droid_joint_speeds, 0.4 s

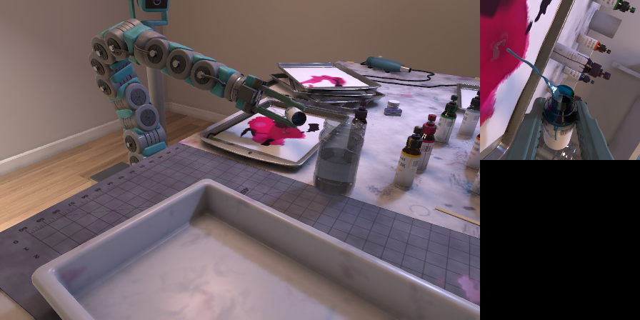R joints 8 -6 10 30 -34 0 -94, 590 -53 926, 97 4 -24, 22 33 92, 30. Torso joints 204. Camera 854 -719 1178, -46 76 -46, 85 53 2

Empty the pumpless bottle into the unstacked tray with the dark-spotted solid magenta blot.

[0.13, 0.00, -0.05, 0.05, -0.34, -0.14, -0.29, 0.68, 0.000]
